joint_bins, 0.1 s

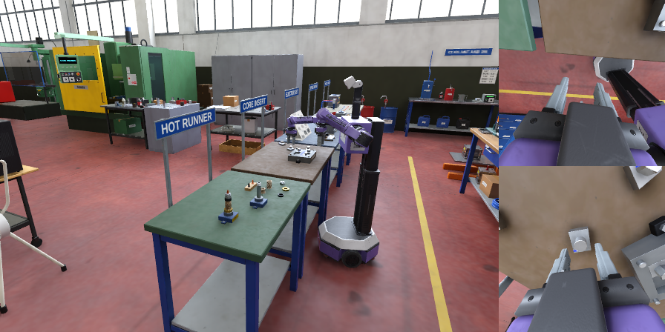R joints 86 55 96 93 -55 -114 -153, 540 -284 75, 0 1 -100, -74 67 1, 50. L joints 152 85 57 127 57 141 145, 350 333 231, 0 0 -100, -41 -91 0, 50. Torso joints 744. Base. Camera 631 2432 763, 10 -94 -32, -99 -11 0

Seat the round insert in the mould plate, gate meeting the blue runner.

128 128 128 128 128 128 128 135 128 128 128 128 128 128 128 137 128 128 128 128
